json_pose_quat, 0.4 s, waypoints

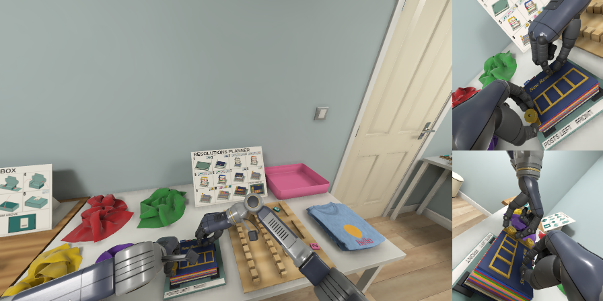R 493 -13 83, 1 44 -90, 0 90 44, 0, tips 16 40 123, 16 59 125, 6 44 74, -10 40 66, -22 39 59. L 439 86 86, 0 -1 -100, -99 10 0, 29, tips 15 -25 124, 24 -68 125, 7 -69 125, -10 -40 66, -22 -40 59. Base. Head -12 24. Camera 120 -19 616, 89 -19 -41, -21 -98 0
{"right": {"position": [0.493, -0.013, 0.083], "rotation": [0.004, 0.003, 0.975, 0.224], "gripper": 0.000, "thumb": [0.016, 0.040, 0.123], "index": [0.016, 0.059, 0.125], "middle": [0.006, 0.044, 0.074], "ring": [-0.010, 0.040, 0.066], "little": [-0.022, 0.039, 0.059]}, "left": {"position": [0.439, 0.086, 0.086], "rotation": [0.005, 0.669, -0.743, 0.002], "gripper": 0.029, "thumb": [0.015, -0.025, 0.124], "index": [0.024, -0.068, 0.125], "middle": [0.007, -0.069, 0.125], "ring": [-0.010, -0.040, 0.066], "little": [-0.022, -0.040, 0.059]}, "base": [0.000, 0.000, 0.000], "head": [-0.210, 0.420]}

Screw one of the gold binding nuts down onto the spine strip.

{"right": {"position": [0.492, -0.011, 0.069], "rotation": [0.000, 0.002, 0.976, 0.218], "gripper": 0.023, "thumb": [0.013, 0.012, 0.126], "index": [0.016, 0.058, 0.126], "middle": [0.006, 0.043, 0.074], "ring": [-0.010, 0.040, 0.065]}, "left": {"position": [0.440, 0.085, 0.085], "rotation": [-0.002, 0.807, -0.591, -0.003], "gripper": 0.020, "thumb": [0.015, -0.028, 0.124], "index": [0.024, -0.063, 0.125], "middle": [0.007, -0.067, 0.125], "ring": [-0.010, -0.040, 0.065], "little": [-0.021, -0.039, 0.059]}, "head": [-0.210, 0.418]}
